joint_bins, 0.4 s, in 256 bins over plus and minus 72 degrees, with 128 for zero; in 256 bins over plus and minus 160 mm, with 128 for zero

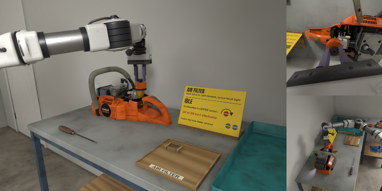R joints 14 96 -88 70 -85 94 -165, 824 226 204, 0 0 -100, -66 75 0, 27. Torso joints 676. Base. Camera 355 -638 364, 47 85 -24, 87 -49 -4

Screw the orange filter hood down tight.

128 128 128 128 128 128 128 42 128 128 128 128
